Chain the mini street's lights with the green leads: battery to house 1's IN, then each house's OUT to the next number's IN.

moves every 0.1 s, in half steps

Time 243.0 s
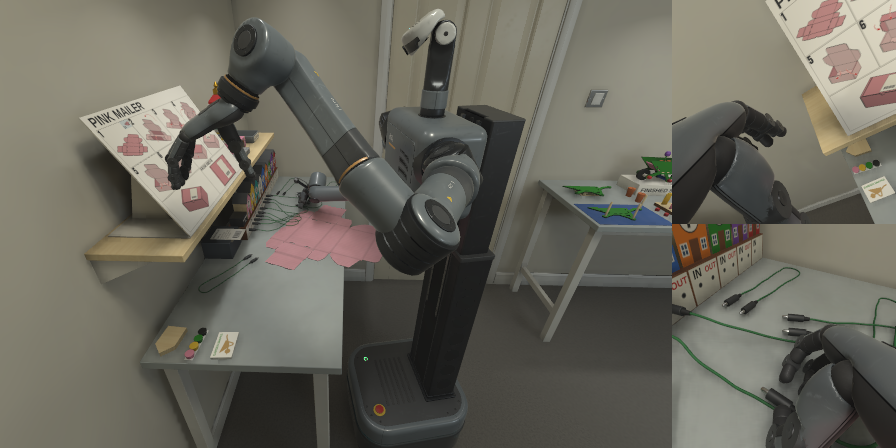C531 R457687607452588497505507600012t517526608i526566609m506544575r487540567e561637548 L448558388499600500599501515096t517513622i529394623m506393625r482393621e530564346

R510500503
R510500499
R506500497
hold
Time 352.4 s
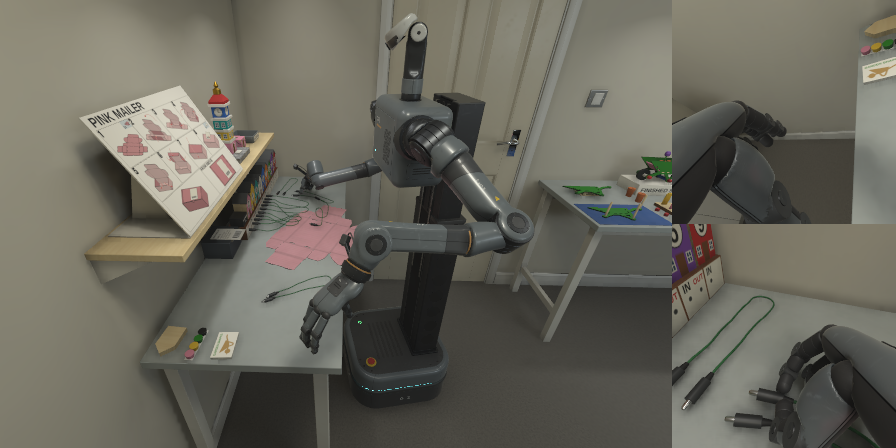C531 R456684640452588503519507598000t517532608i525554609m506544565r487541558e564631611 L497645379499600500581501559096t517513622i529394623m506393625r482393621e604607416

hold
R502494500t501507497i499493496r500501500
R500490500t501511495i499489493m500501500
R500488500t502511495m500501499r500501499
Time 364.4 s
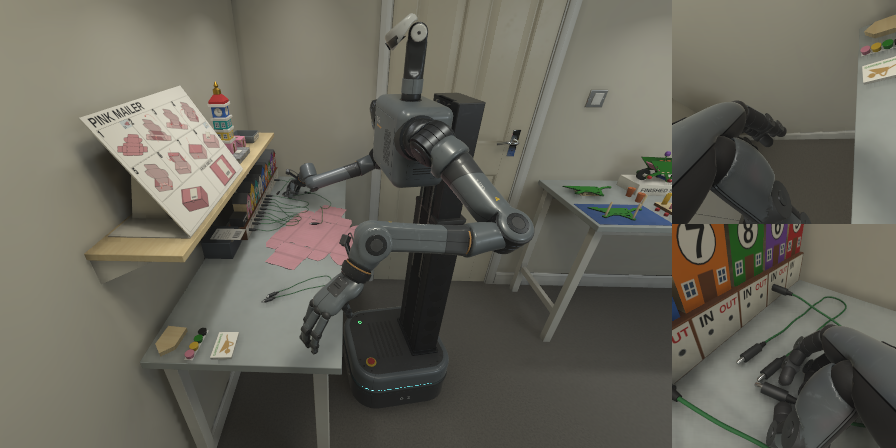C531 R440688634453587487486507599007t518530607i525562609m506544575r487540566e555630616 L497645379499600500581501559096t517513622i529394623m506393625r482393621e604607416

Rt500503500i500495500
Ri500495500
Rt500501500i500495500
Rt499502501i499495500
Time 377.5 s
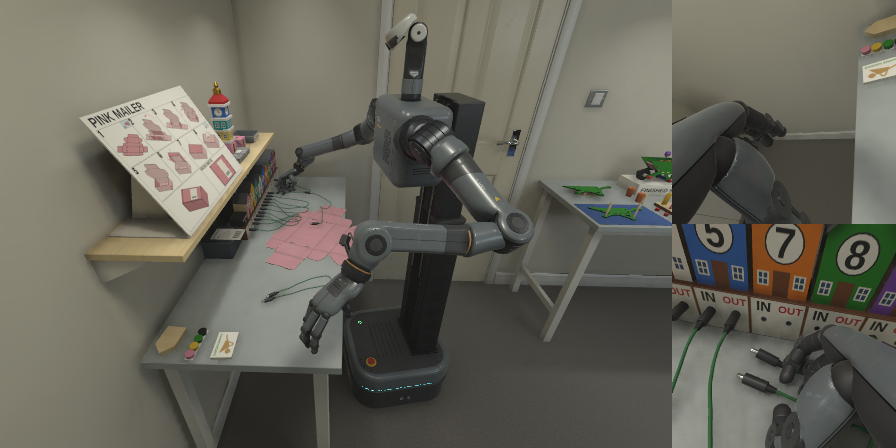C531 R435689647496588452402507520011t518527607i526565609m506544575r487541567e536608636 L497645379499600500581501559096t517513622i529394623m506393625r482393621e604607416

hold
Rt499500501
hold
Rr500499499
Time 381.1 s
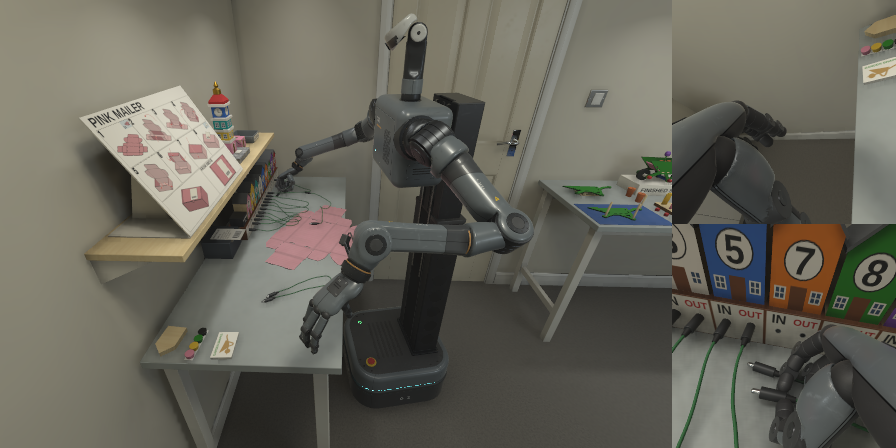C531 R434685641497588452402507520001t517532607i525555609m506544568r487541560e537605638 L497645379499600500581501559096t517513622i529394623m506393625r482393621e604607416

Rm500501500
R500496500m500500501
hold
hold
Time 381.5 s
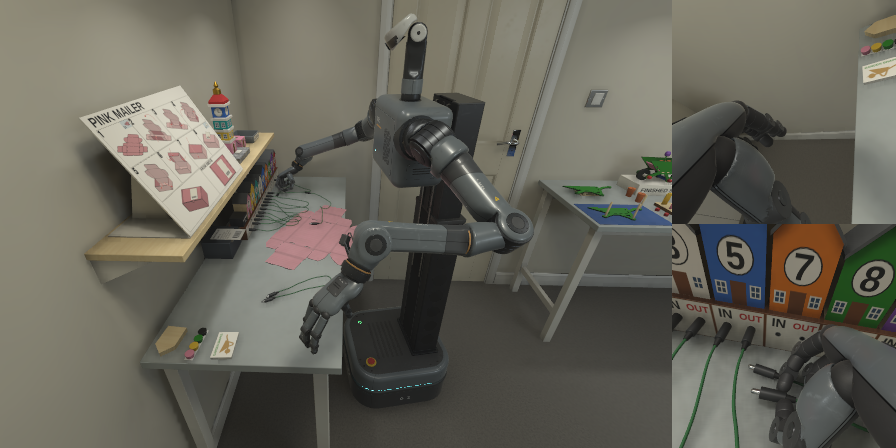C531 R434685641497588452402507520001t517532607i525555609m506544568r487542560e538604639 L497645379499600499581501559096t517513622i529394623m506393625r482393621e604607416

R500500500
R500498500t501504499i500497498r500500501
R500492500t501505498i500495497m500500499r500500499
R500482502500502500500t501506498m500500497r500501498
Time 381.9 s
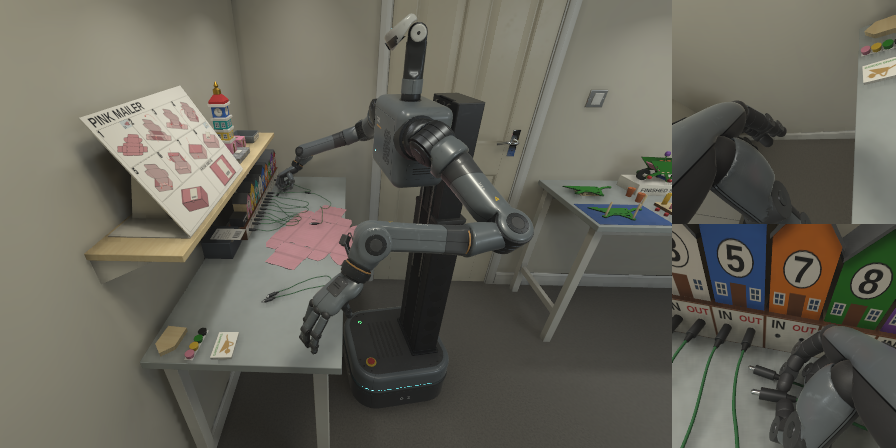C531 R434683641497588452402507520000t517533607i525554609m506544568r487542560e538604639 L497645379499600499581501559096t517513622i529394623m506393625r482393621e604607416

R501474506500508500500
R500472514500514498500m500500497r500501498
R503480522502524498500
R503490526502532498500
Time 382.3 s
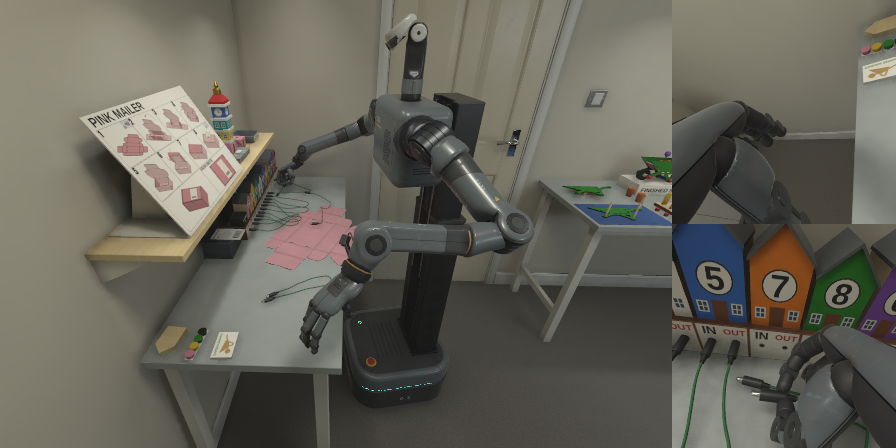C531 R434679645491588453406508533000t516533607i525554609m506544564r486543558e541599642 L497645379499600500581501559096t517513622i529394623m506393625r482393621e604607416

R504496528501534496500t502506498i500494497m500501499r500500499
R502498530501536496500t502505498
R502498530501538496500
R504500530499538496500t502506498
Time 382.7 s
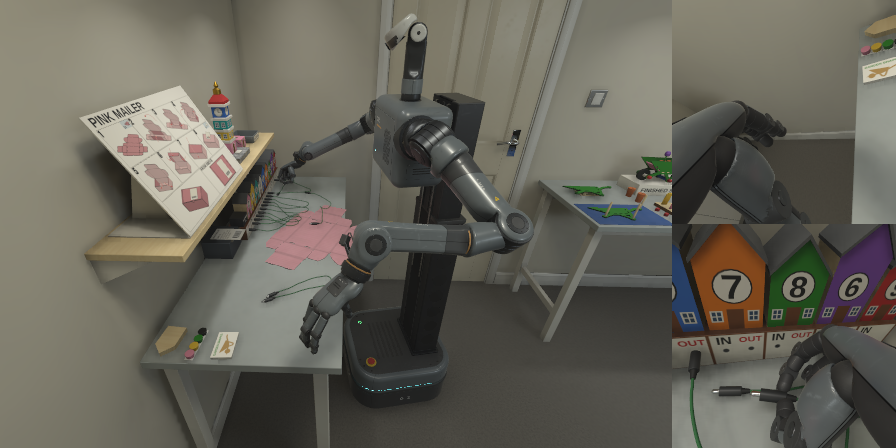C531 R435678651483589457418511557000t516533607i525554609m506545564r486543557e544597643 L497645379499600500581501559096t517513622i529394623m506393625r482393621e604607416

R504500530500538498500t502505498
R506502530499538496500
R504500530499538496500
R502498530500538498500
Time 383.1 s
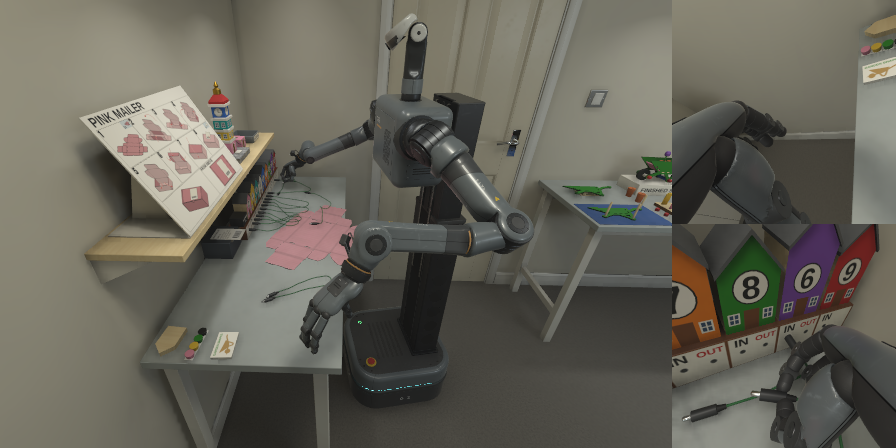C531 R435678658474589463438514577000t516533607i525554609m506545564r486543557e548603640 L497645379499600499581501559096t517513622i529394623m506393625r482393621e604607416

R502500530500536498500
R504500530499536496500
R504500528499538496500e493518489
R504500528498538496500
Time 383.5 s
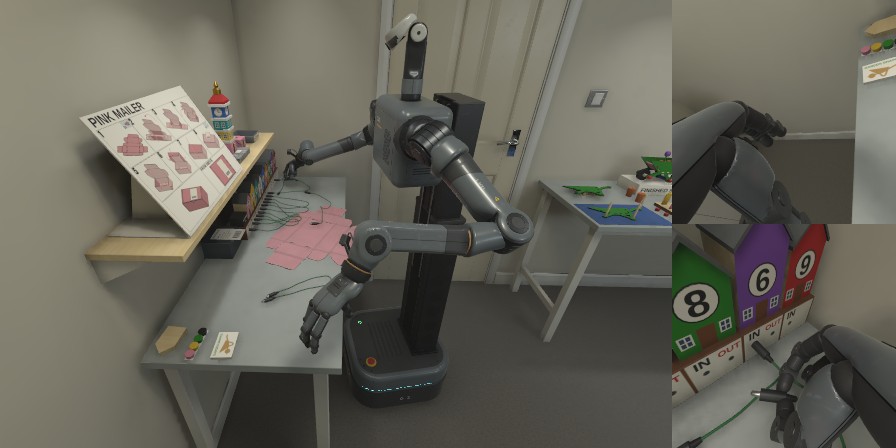C531 R436678665467590470461516591000t516533607i525554609m506545564r486543557e548609637 L497645379499600499581501559096t517513622i529394623m506393625r482393621e604607416

R502498528498536496500
R502498530498536496500
R502500528498536496500
R504500528498538496500
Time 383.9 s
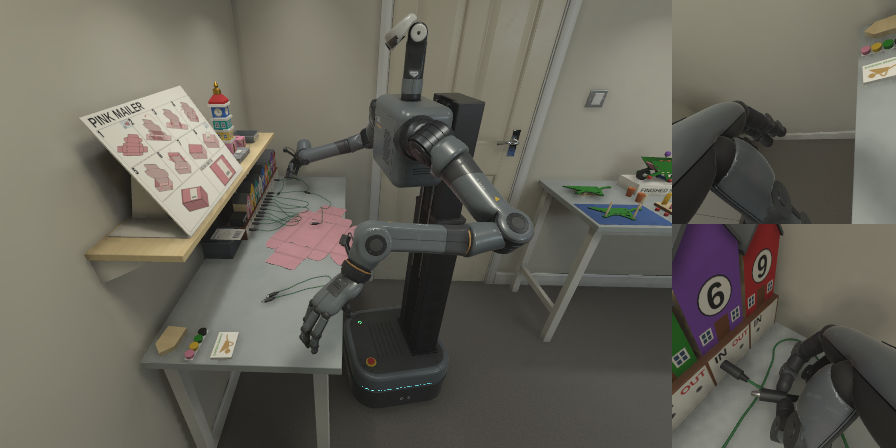C531 R436678671462590478488519597000t516533607i525554609m506545564r486543557e544612634 L497645379499600499581501559096t517513622i529394623m506393625r482393621e604607416

R504498528500536498500
R502500528498536498500
R497502525498532498500
R493506521498528496500
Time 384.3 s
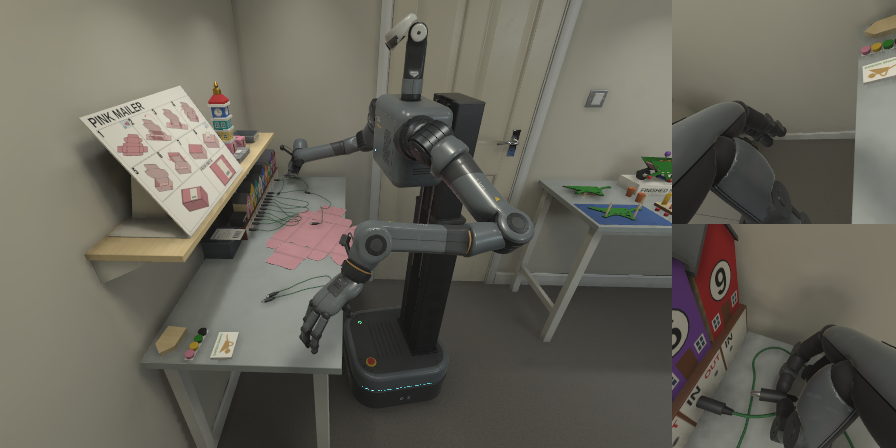C531 R436678677459590486513521597000t516533607i525554609m506545564r486543557e539615632 L497645379499600499581501559096t517513622i529394623m506393625r482393621e604607416

R486512514500518498500
R479514509500510500500
R482514504
R486510502
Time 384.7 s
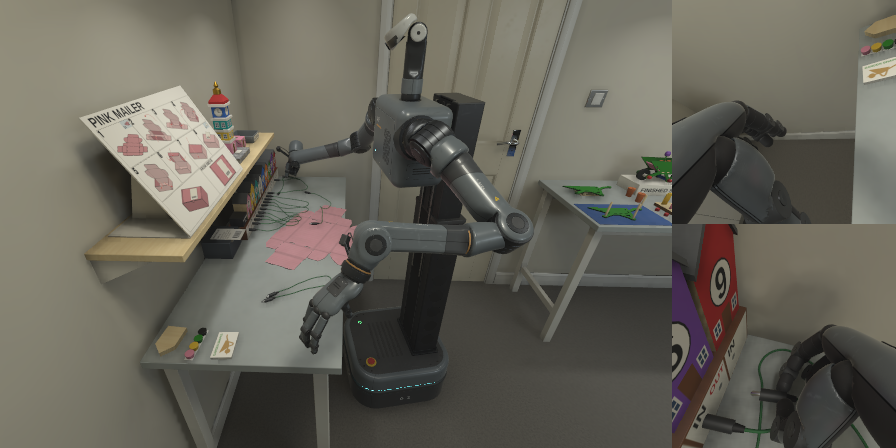C531 R432681679458590488520521596000t516533607i525554609m506545564r486543557e531616629 L497645379499600500581501559096t517513622i529394623m506393625r482393621e604607416

hold
hold
hold
hold
R494502499500504500500
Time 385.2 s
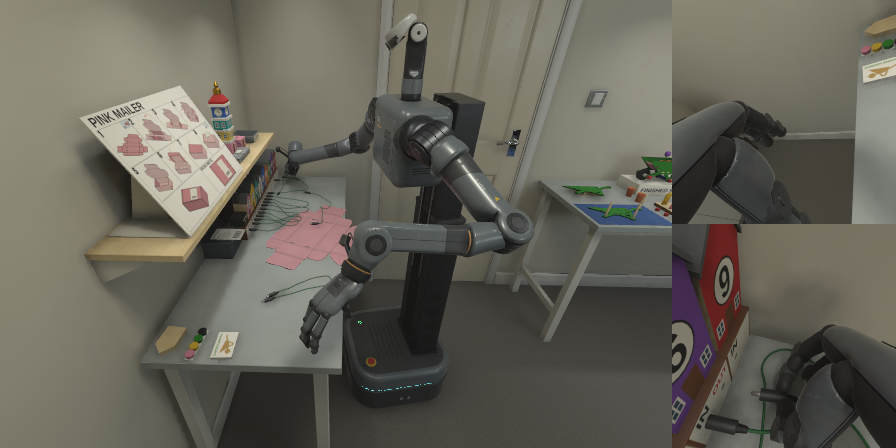C531 R431681679458590488519521596000t516533607i525554609m506545564r486543557e530616629 L497645379499600500581501559096t517513622i529394623m506393625r482393621e604607416

R488504498500506500500
R480506499502508502500 L500500500
R474506499502510502500
R476504499500508502500
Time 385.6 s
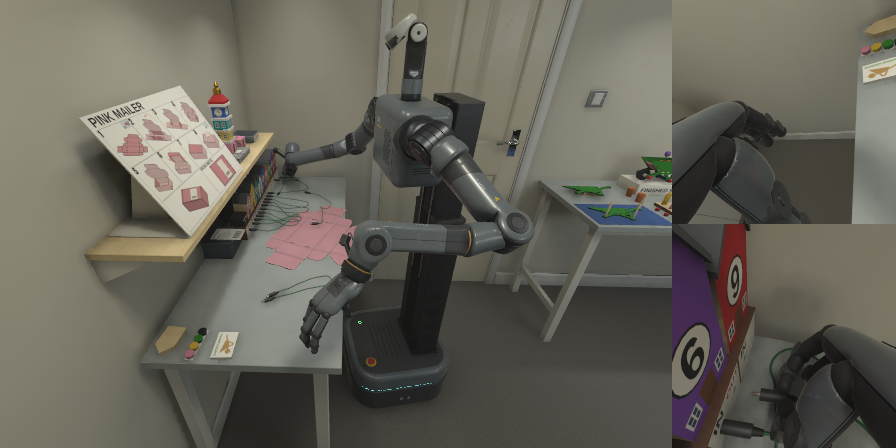C531 R427682679457590491525521595000t516533607i525554609m506545564r486543557e524617626 L497645379499600499581501559096t517513622i529394623m506393625r482393621e604607416

R482502498500504502500
R486500500
R488500500
R490500501500500502500
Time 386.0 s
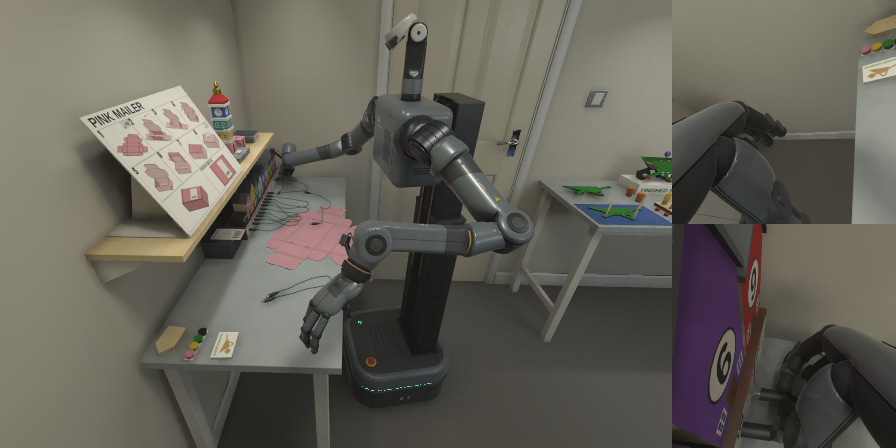C531 R424683679456589492527521594000t516533607i525554609m506545564r486543557e520616624 L497645379499600499581501559096t517513622i529394623m506393625r482393621e604607416

R494500499
Rt503507497
Rt503508497i499493496
R496500501t503509497i499492495
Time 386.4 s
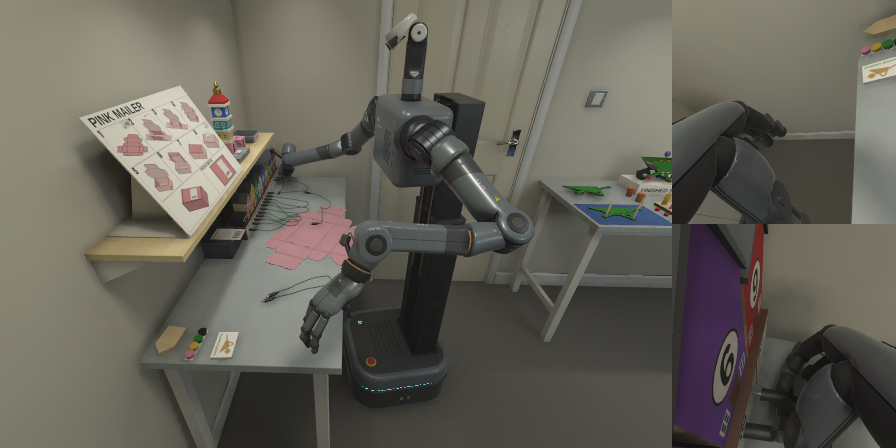C531 R423683679455589493527521594000t516533607i525554609m506545564r486543557e520616624 L497645379499600500581501559096t517513622i529394623m506393625r482393621e604607416

Rt503510496i499491494
Rt503511495i499490493
Rt504513494i499487492
R492498497500502502500t505517491i499484488
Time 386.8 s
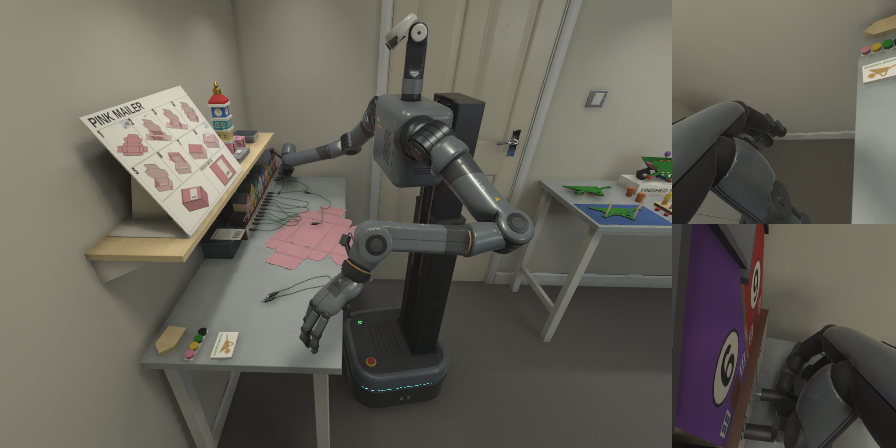C531 R423683680455589492527521594000t516534607i525554609m506545564r486543557e520616624 L497645379499600500581501559096t517513622i529394623m506393625r482393621e604607416

R487498494503502506500t505518491i499483488
R483498490503500506500t506519490i499482487
R480498488501500506500
R478498489501500508500
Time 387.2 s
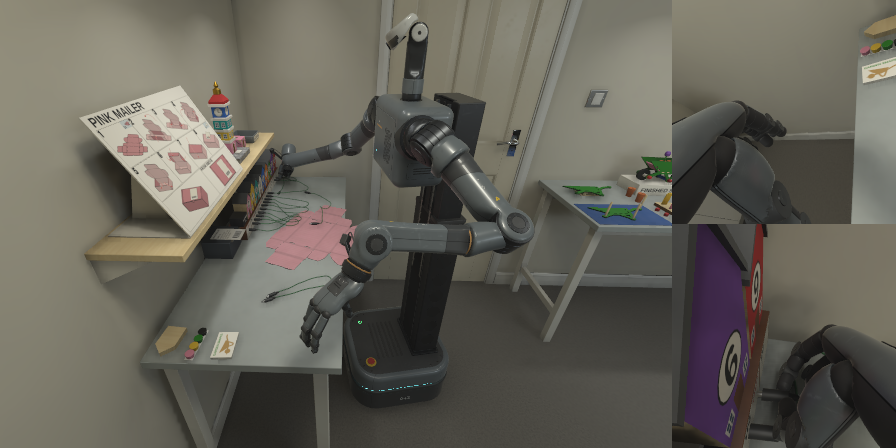C531 R422683679452588494528521594000t515535607i525555610m506545564r486543557e520617623 L497645379499600499581501559096t517513622i529394623m506393625r482393621e604607416

R474498485503500508500 L498502498
R470498484 L500502498
R468498484t506517491
R470500486
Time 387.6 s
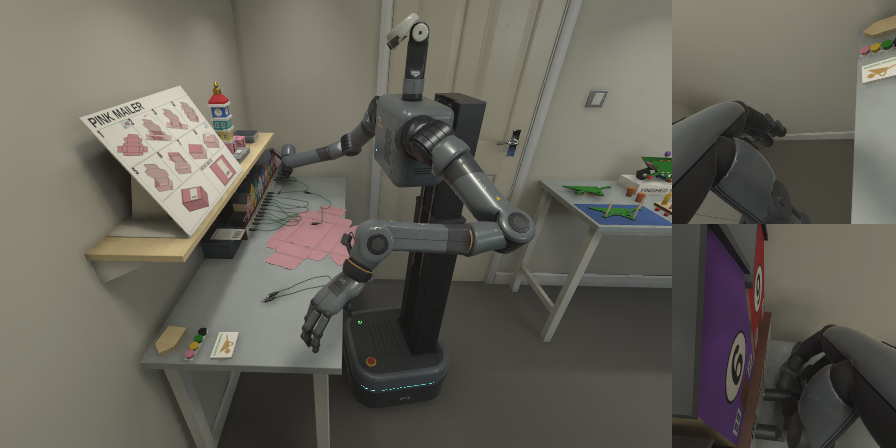C531 R421682679450587496528521594000t513536606i525556610m506545564r486543557e519617623 L498645379499600499581501559096t517513622i529394623m506393625r482393621e604607416

hold
hold
hold
R485500490t508522486i498474479
R491500493500496502500t509525483i498472475
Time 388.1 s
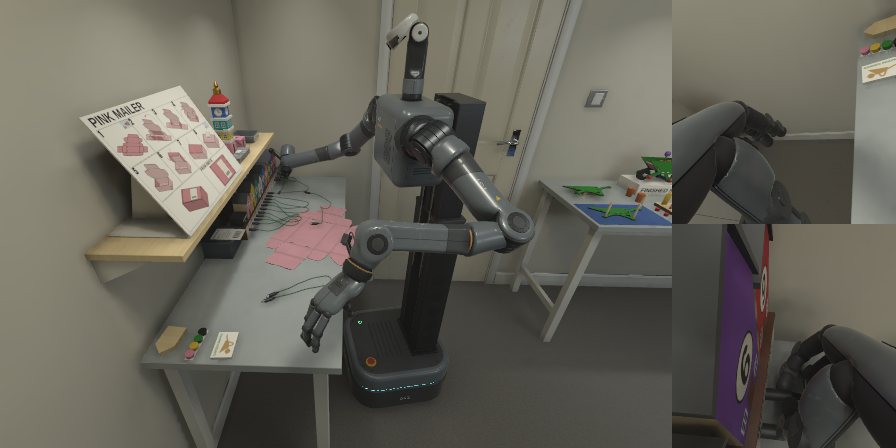C531 R420682679450586496528521594000t513537606i525556611m506545564r486543557e518617622 L497645379499600499581501559096t517513622i529394623m506393625r482393621e604607416

R498500496t509526483
R502502498e509496509
R500502498t509526482
R500502500t507520487i498477482 L496500501
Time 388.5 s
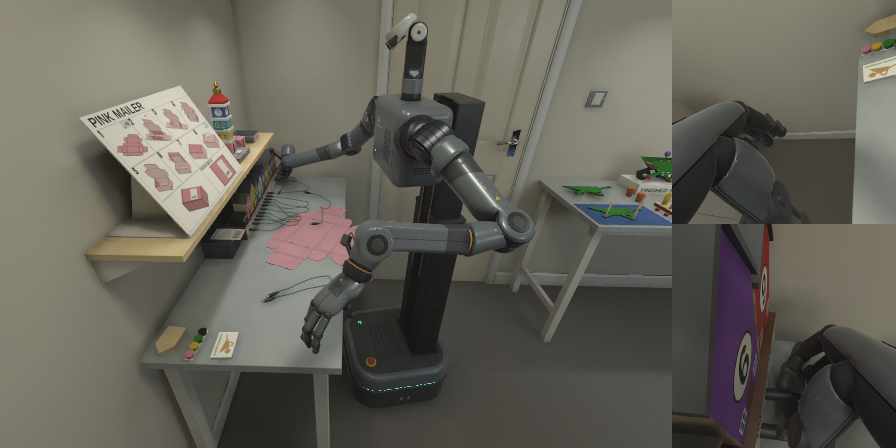C531 R420682679449586495527521594000t513537607i525556611m506545564r486543557e520616624 L498645379499600499581501559096t517513622i529394623m506393625r482393621e605607416

R500502498500500500500t502507496i499491495
R500502498t500499500i500501500
R500502498 L498502500
R500502500t500498500i500502500
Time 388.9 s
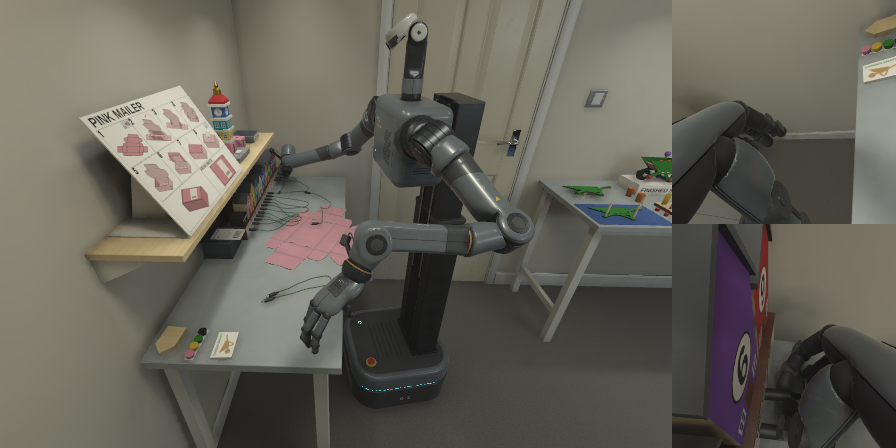C531 R420682679449586495527521594000t513536607i525558611m506545564r486543557e520617624 L497645379499600500581501559096t517513622i529394623m506393625r482393621e604607416

Rt500497500i500502500 L498500500
Rt501494500i501506499m500500502r500499501
Rt503493501m500499505r500499505
Rt504493501i500502498m500498507r500498506
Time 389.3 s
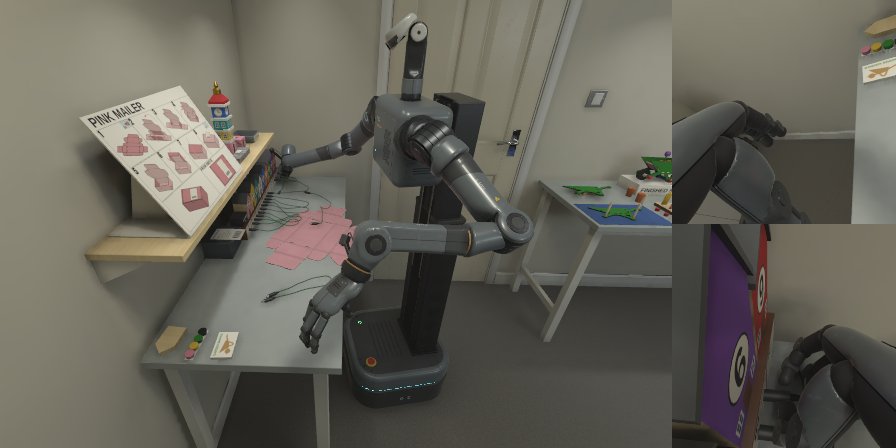C531 R421682679449586495527521594006t515531607i525563610m506544567r487542560e520616624 L497645379499600500581501559096t517513622i529394623m506393625r482393621e604607416

R500502498t504495501i500499499m500499507r500498506
R498500496t503497501m500500506r500499505 L502500500
R500496498t502498501
R502490500t500500501i500501500m500501502r500500502
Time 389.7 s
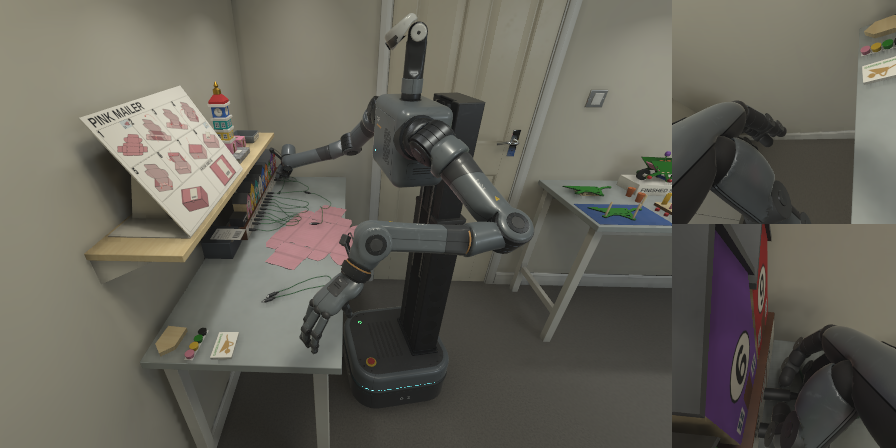C531 R421682679450586495527521594009t519527608i525562609m506543574r487540566e520617624 L497645379499600499581501559096t517513622i529394623m506393625r482393621e604607416

R510480501t499501500i500499499
R516472500t499503499i500498499
R524468499t499502499i500499499
R528468498t499499500i500503500
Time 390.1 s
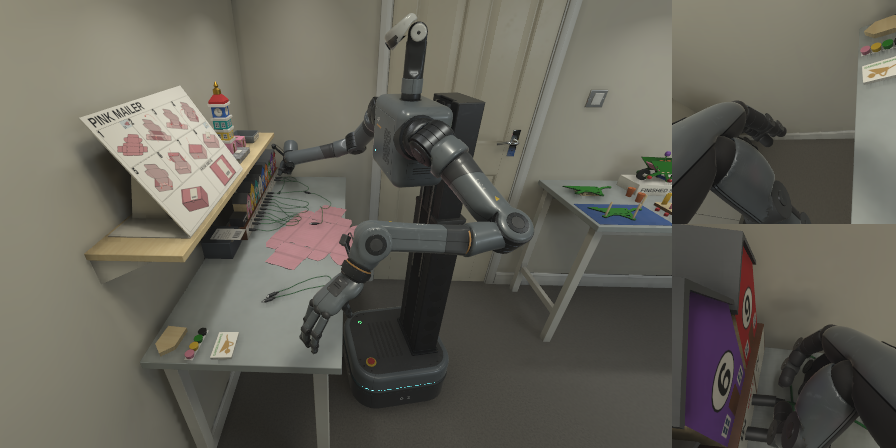C531 R425676679449586495527521594006t518530607i525561608m506544574r487540566e526616627 L497645379499600500581501559096t517513622i529394623m506393625r482393621e604607416

R524474499i501505501
R516482500t500498501
R508492501
Rt500499500
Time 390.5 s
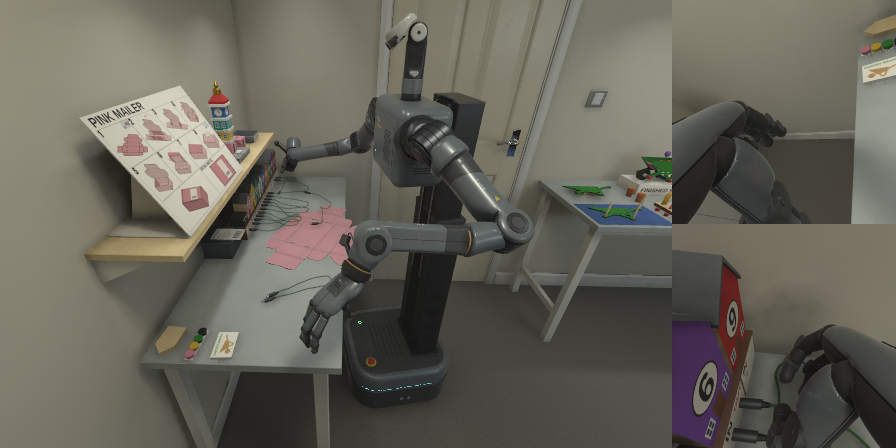C531 R428673679450586495527521594011t517528608i526566609m506544574r487540566e531616629 L497645379499600500581501559096t517513622i529394623m506393625r482393621e604607416

hold
hold
R499500496500494500500
R501500490502488500500t500499500i500501500
R504502483502480500500
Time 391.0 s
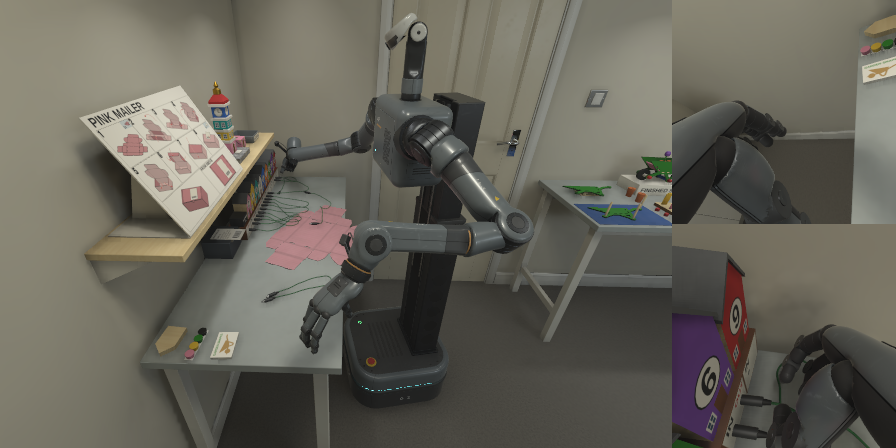C531 R428673678450586494523520595012t517527607i526566609m506544574r487540566e532616629 L497645379499600500581501559096t517513622i529394623m506393625r482393621e604607416

R503502477502472500500t500498500i500502500
R503502473504466499500i500501500e532490516
R504502471504464499500i500501500e533486518
R504502471504464501500e532486516
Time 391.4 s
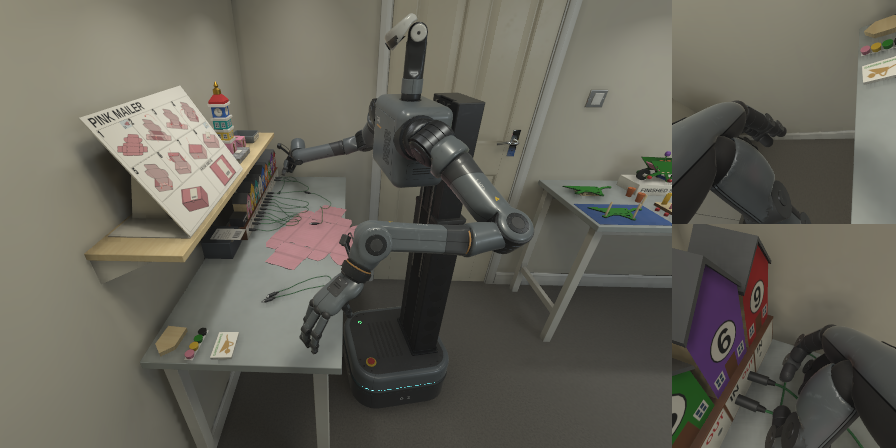C531 R429673672453587485500518598014t517525607i526567609m506544574r487540566e539614632 L497645379499600500581501559096t517513622i529394623m506393625r482393621e604607416

R504502471504464501500
R504502471504462501500
R502502469502462502500
R502500471502464502500
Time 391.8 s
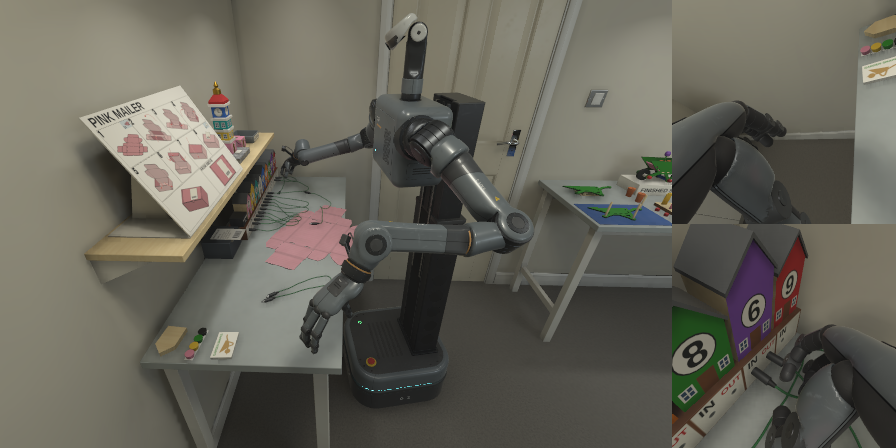C531 R430674665457587475473514595014t517525607i526568609m506544574r487540566e544611635 L497645379499600500581501559096t517513622i529394623m506393625r482393621e604607416

R502500471504464501500
R504502471504464501500
R504502469504464501500
R504502469502464502500
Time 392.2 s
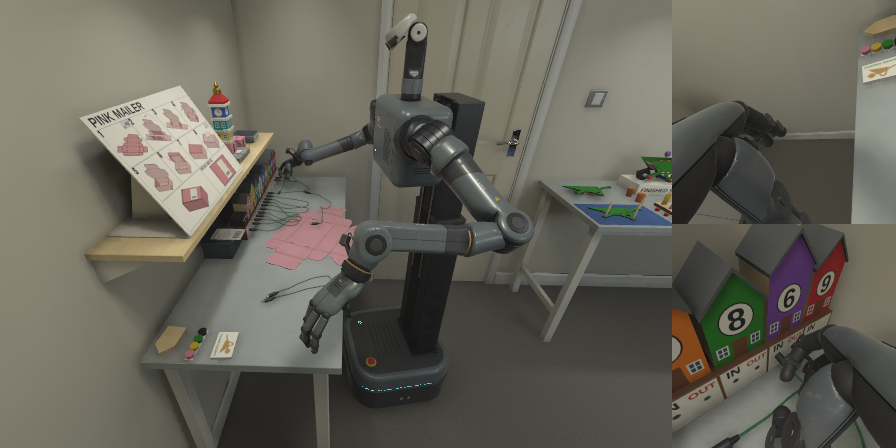C531 R431674658464588467449511585014t517525607i526568609m506544574r487540566e547607638 L497645379499600500581501559096t517513622i529394623m506393625r482393621e604607416

R502500471502464502500
R502502471502464502500e495460521
R500504472502466504500e490460519
R501510478502472502500e488470514
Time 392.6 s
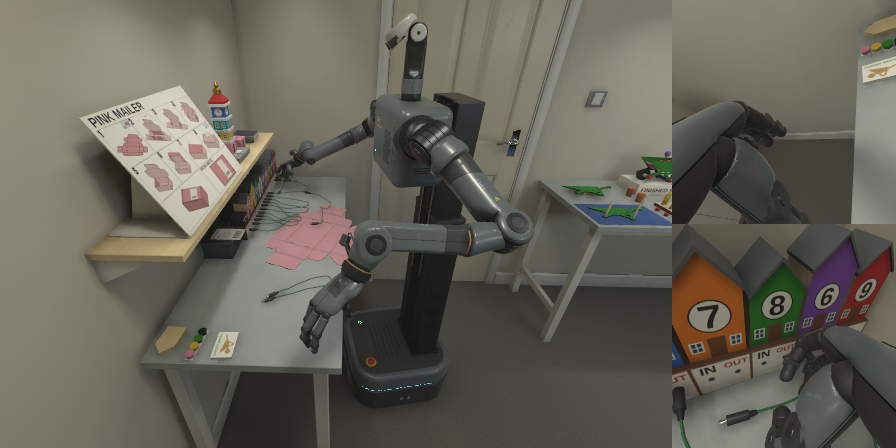C531 R432675651472588461428508569014t517525607i526568609m506544574r487540566e547600642 L497645379499600500581501559096t517513622i529394623m506393625r482393621e604607416

R502516486500480502500
R501516492
R502514498500496500500
R500508500
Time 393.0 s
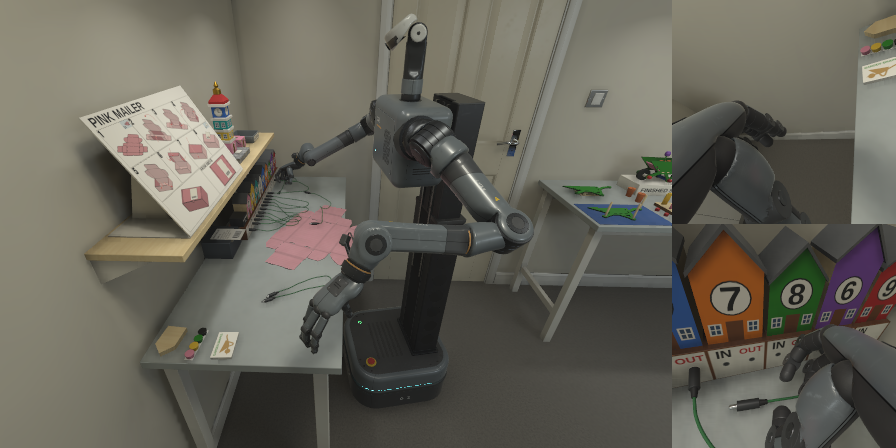C531 R432678649475588459422507562014t517525607i526568609m506544574r487540566e545598642 L497645379499600500581501559096t517513622i529394623m506393625r482393621e604607416

R500502500
hold
hold
R495506493
R490514483
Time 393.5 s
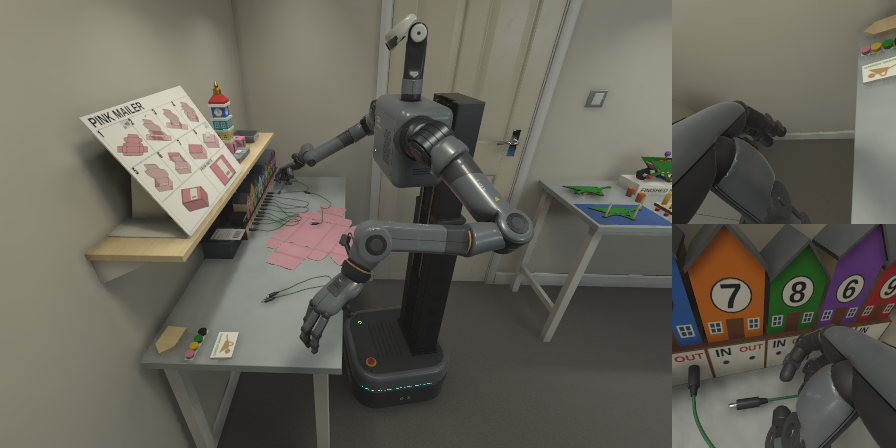C531 R432679649475588459421507561014t517525607i526568609m506544574r487540566e544599642 L497645379499600499581501559096t517513622i529394623m506393625r482393621e604607416

R483520474
R478526471500502500500
R480528472
R487528477
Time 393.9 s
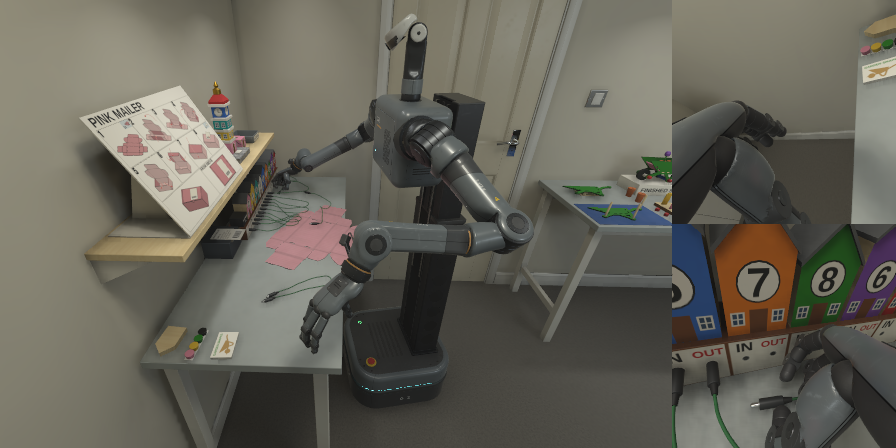C531 R427684643475588459422507562014t517525607i526568609m506544574r487540566e542606638 L497645379499600499581501559096t517513622i529394623m506393625r482393621e604607416

R495522489500498500500
R499516496500494500500
R506508499500488500500
R508504499500482500500
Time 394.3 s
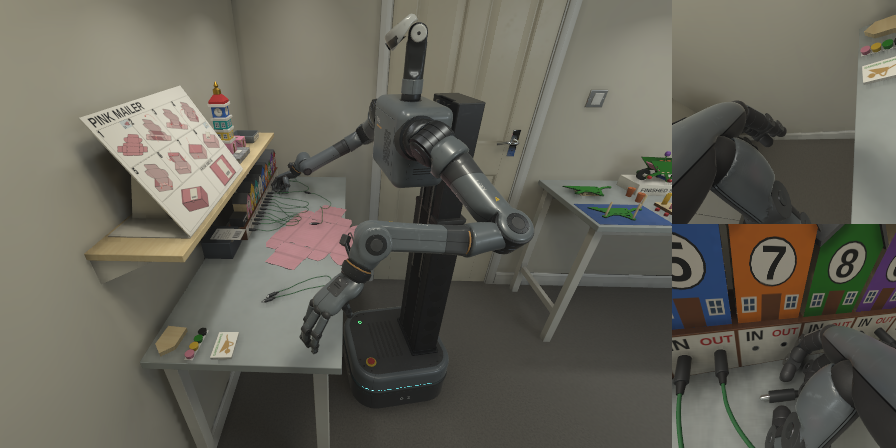C531 R427688641477588458419507558014t517525607i526568609m506544574r487540566e540607638 L497645379499600499581501559096t517513622i529394623m506393625r482393621e604607416

R510500501500478500500
R512500500500476500500
R514500502500476500500
R514498502500478500500
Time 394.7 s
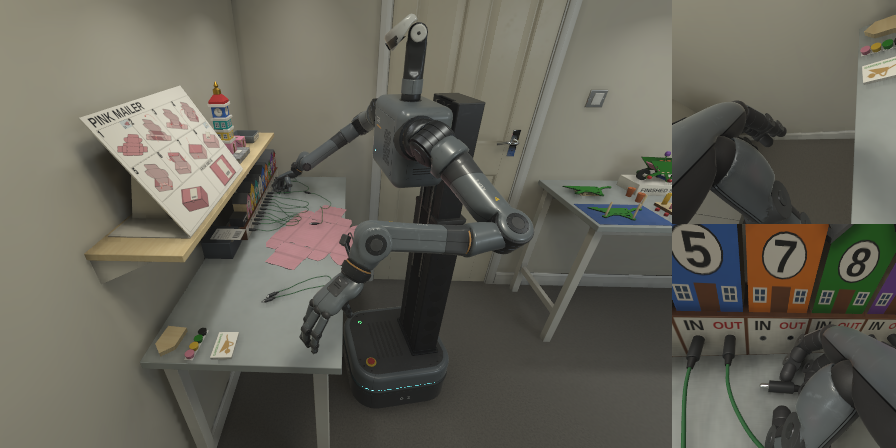C531 R430688641484588455410507544014t517525607i526568609m506544574r487540566e534596642 L497645379499600499581501559096t517513622i529394623m506393625r482393621e604607416

R512498500500482498500e482476504
R510500497498488498500e494496501
hold
R502500500500498500500
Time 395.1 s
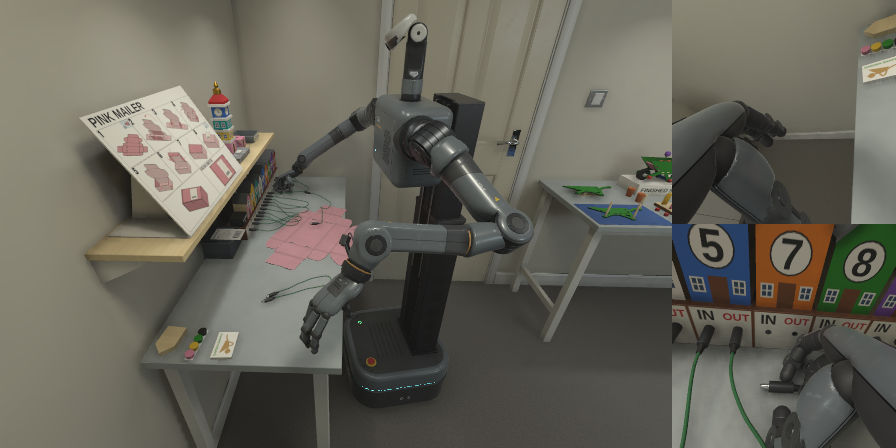C531 R432688641488587453407507536014t517525607i526568609m506544574r487540566e532593643 L497645379499600500581501559096t517513622i529394623m506393625r482393621e604607416

R500498500500498500500
hold
hold
hold
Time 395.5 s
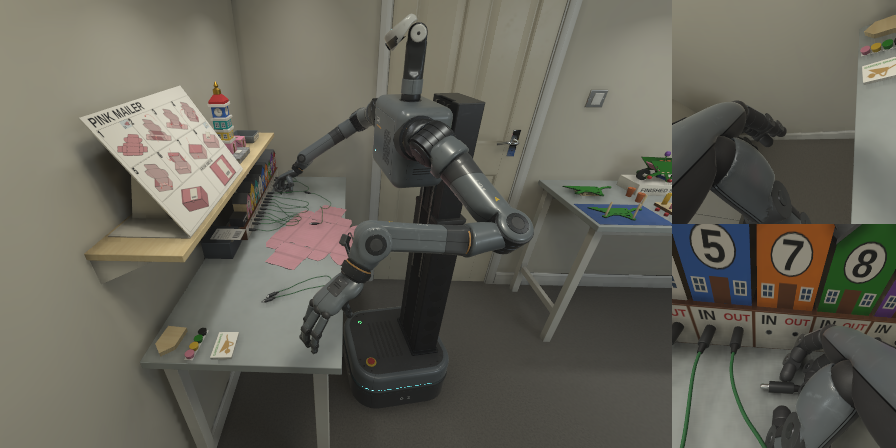C531 R432688641489587453407507535014t517525607i526568609m506544574r487540566e532593642 L497645379499600500581501559096t517513622i529394623m506393625r482393621e604607416

R498500500500496500500
R498502502500488500500
R497502504500480498500
R495500505500474498500
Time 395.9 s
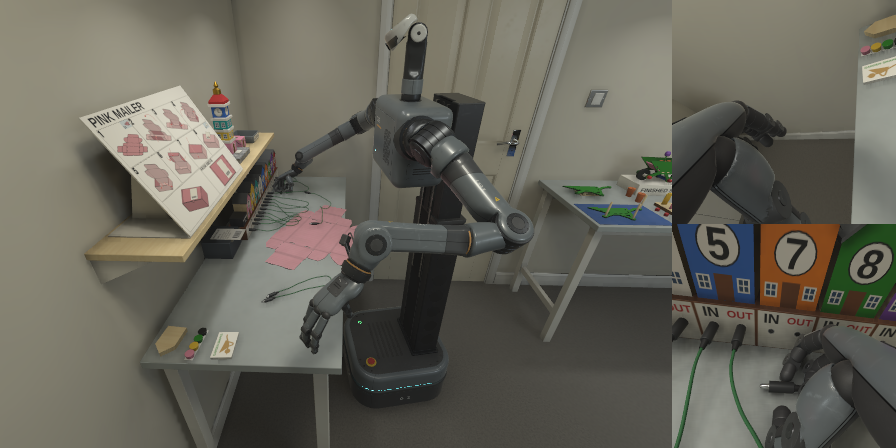C531 R432688642493588452404507527014t517525607i526568609m506544574r487540566e532597641 L497645379499600500581501559096t517513622i529394623m506393625r482393621e604607416

R493500505500470500500
R495502505500470500500
R495502505500474500500
R496504502498480500500r500500501
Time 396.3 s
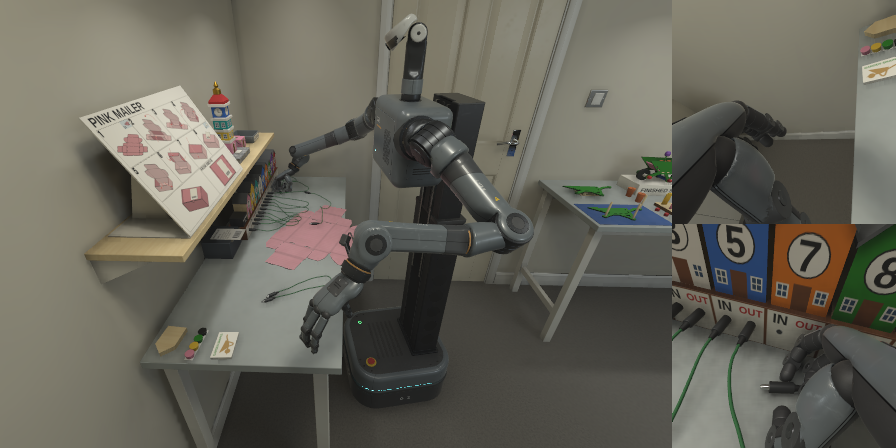C531 R431688643503588452400507507014t517525607i526568609m506544574r487540566e526603636 L497645379499600499581501559096t517513622i529394623m506393625r482393621e604607416

R498506500
R500506498500496498500
R500506500
Rr500501501
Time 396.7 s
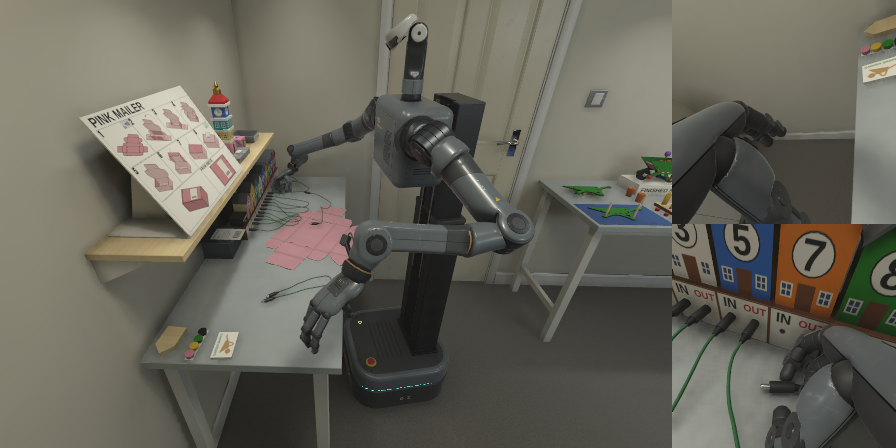C531 R430689643505588452400507502014t517525607i526568609m506544574r487540567e523605634 L497645379499600500581501559096t517513622i529394623m506393625r482393621e604607416

hold
hold
hold
R500504500
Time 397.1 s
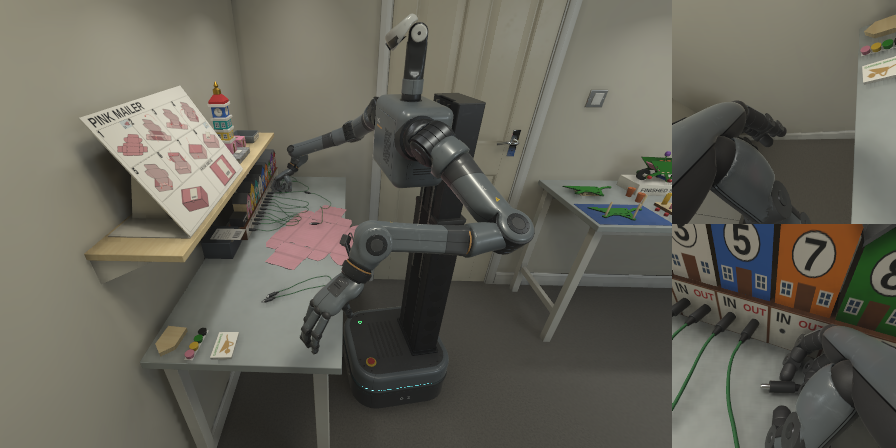C531 R430689643505588452400507502014t517525607i526568609m506544574r487540567e523605634 L497645379499600500581501559096t517513622i529394623m506393625r482393621e604607416

Rt500503500i500497500
Rt500505500i499495500
hold
Ri499495500
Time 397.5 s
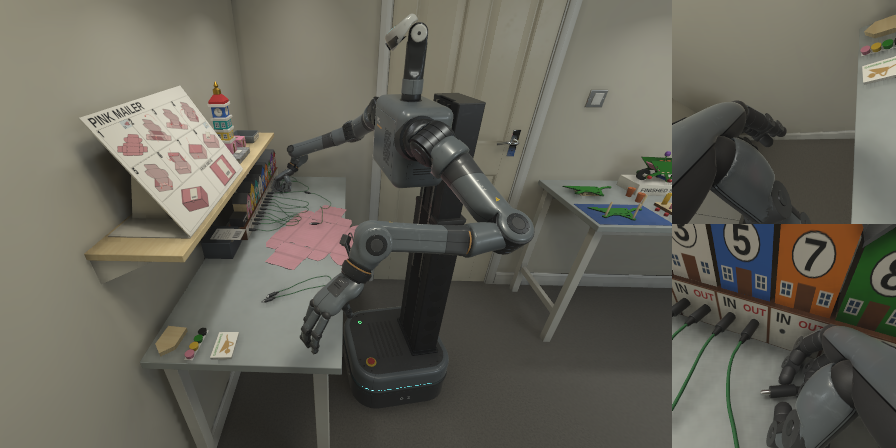C531 R430689643505588452400507502008t517530607i525563609m506544574r487540567e523605634 L497645379499600500581501559096t517513622i529394623m506393625r482393621e604607416

Ri499495500
Rt500501500i499495500
Rt500502500i500495500
Rt500503500i500495500
